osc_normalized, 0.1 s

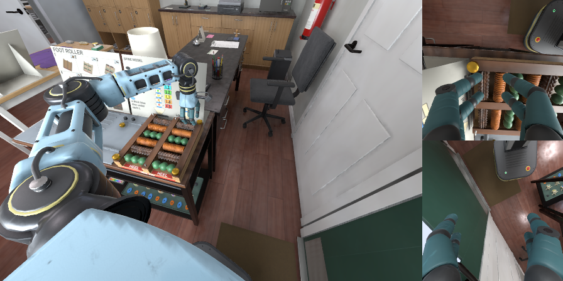R 315 -301 263, 0 0 -100, 16 99 0, 112, tips 19 -66 131, 19 66 131, -19 66 131, -19 -66 131. L 491 389 122, 0 0 -100, -93 -36 -1, 33, tips 18 24 131, 19 -25 131, -19 -24 131, -19 24 131. Base. Head 33 49. Camera 117 43 548, 55 36 -75, 55 -84 0

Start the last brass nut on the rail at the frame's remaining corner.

[0.000, 0.000, 0.000, 0.000, 0.000, 0.000, -1.00, 0.000, 0.000, 0.000, 0.000, 0.000, 0.000, 0.000, 0.000, 0.000, 0.000, 0.000, 0.000, -0.009, -0.002, 0.005, 0.000, 0.000, 0.000, 0.42, 0.000, 0.000, 0.000, 0.000, 0.000, 0.000, 0.000, 0.000, 0.000, 0.000, 0.000, 0.000, 0.000, 0.000, 0.000, 0.000, 0.000]
